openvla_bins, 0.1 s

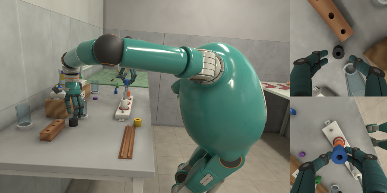R -112 -97 1162, -6 96 28, 88 18 -44, 28, tips 0 -23 145, 12 22 147, -12 23 146. L -324 73 832, -7 96 28, -73 -24 64, 53, tips 0 36 145, 12 -34 147, -12 -35 146. Base. Camera 386, 7 -96 -28

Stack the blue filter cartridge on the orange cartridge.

128 133 130 128 128 128 27 128 128 128 128 128 128 128 128 128 128 128 128 128 128 128 109 128 128 128 128 128 128 128 128 128 128 128 128
